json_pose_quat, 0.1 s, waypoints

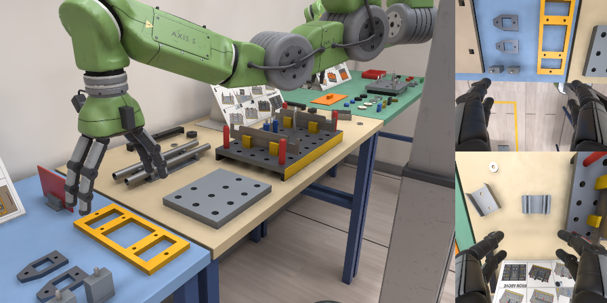R 431 -436 1029, 0 0 -100, -2 100 0, 87, tips 19 -52 147, 18 51 147, -18 51 147, -18 -52 146. L 255 584 1053, 0 0 -100, 0 -100 0, 126, tips 18 74 147, 18 -74 147, -18 -74 147, -18 74 147. Base. Camera -210 883 1322, 58 -72 -38, -78 -63 -1
{"right": {"position": [0.431, -0.436, 1.029], "rotation": [0.000, -0.010, 1.000, 0.000], "gripper": 0.087, "thumb": [0.019, -0.052, 0.147], "index": [0.018, 0.051, 0.147], "middle": [-0.018, 0.051, 0.147], "ring": [-0.018, -0.052, 0.146]}, "left": {"position": [0.255, 0.584, 1.053], "rotation": [0.001, -1.000, 0.000, 0.000], "gripper": 0.126, "thumb": [0.018, 0.074, 0.147], "index": [0.018, -0.074, 0.147], "middle": [-0.018, -0.074, 0.147], "ring": [-0.018, 0.074, 0.147]}, "base": [0.000, 0.000, 0.000]}

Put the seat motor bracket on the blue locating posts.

{"right": {"position": [0.426, -0.439, 1.026], "rotation": [0.002, -0.010, 1.000, 0.001], "gripper": 0.088, "index": [0.018, 0.052, 0.147], "middle": [-0.018, 0.052, 0.147]}, "left": {"position": [0.255, 0.585, 1.054], "rotation": [0.000, -1.000, 0.000, 0.000]}, "base": [-0.001, 0.001, 0.000]}
